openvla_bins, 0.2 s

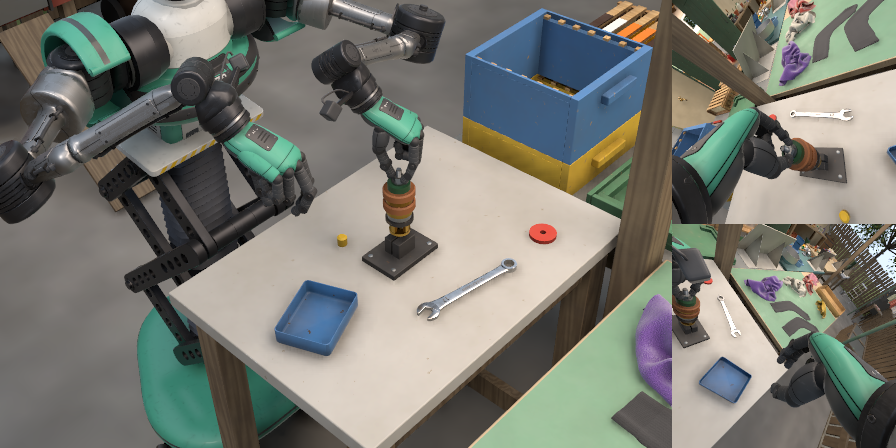R -77 -34 1330, 6 77 64, 94 17 -29, 32, tips 15 23 125, 24 70 125, 6 70 125, -10 40 66, -22 39 60. L 107 -85 1551, 6 77 64, -96 -14 25, 3, tips 12 -33 124, 22 -58 125, 6 -44 67, -10 -41 60, -21 -40 54. Base. Camera 1941, -6 -76 -64

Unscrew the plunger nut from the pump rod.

128 128 128 128 128 128 84 128 128 128 128 128 128 128 128 128 128 128 128 128 128 128 129 128 128 124 89 95 0 129 125 126 129 131 126 128 128 127 127 127 127 128 128 128 128 128 128
